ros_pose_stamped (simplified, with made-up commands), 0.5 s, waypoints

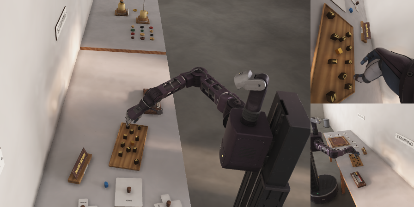R 548 -250 872, 27 -24 -93, 69 72 2, 21, tips 13 16 105, 13 63 105, 5 37 62, -8 34 55, -18 33 50. Base. Camera 427 1104 1983, 1 -81 -58, -99 -7 9
pose: {position: {x: 0.5483, y: -0.2500, z: 0.8720}, orientation: {x: 0.367, y: 0.912, z: -0.062, w: 0.175}}
gripper: {position: 0.0212}
thumb: {thumb_x: 0.0130, thumb_y: 0.0159, thumb_z: 0.1048}
index: {index_x: 0.0131, index_y: 0.0627, index_z: 0.1049}
middle: {middle_x: 0.0054, middle_y: 0.0368, middle_z: 0.0621}
ring: {ring_x: -0.0080, ring_y: 0.0341, ring_z: 0.0552}
little: {little_x: -0.0176, little_y: 0.0332, little_z: 0.0499}
base: {forward: 0.0000, left: 0.0000, turn_left: 0.000}

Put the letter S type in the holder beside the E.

pose: {position: {x: 0.5741, y: -0.1671, z: 0.8398}, orientation: {x: 0.278, y: 0.942, z: -0.044, w: 0.183}}
thumb: {thumb_x: 0.0131, thumb_y: 0.0159, thumb_z: 0.1048}
middle: {middle_x: 0.0054, middle_y: 0.0369, middle_z: 0.0619}
ring: {ring_x: -0.0080, ring_y: 0.0342, ring_z: 0.0552}
little: {little_x: -0.0173, little_y: 0.0331, little_z: 0.0495}
base: {forward: 0.0000, left: 0.0001, turn_left: 0.000}
